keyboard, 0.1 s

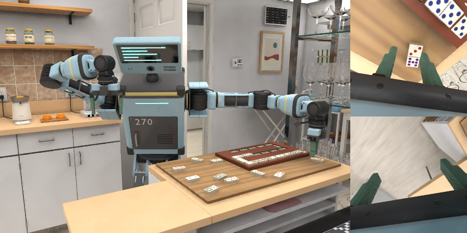R -299 208 1235, 0 100 0, 100 0 -2, 110. L 643 415 1275, -1 100 0, 61 1 79, 43. Base. Camera 470, 0 18 98, 100 1 0

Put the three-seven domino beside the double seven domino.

L> d3 f3 w1 q2
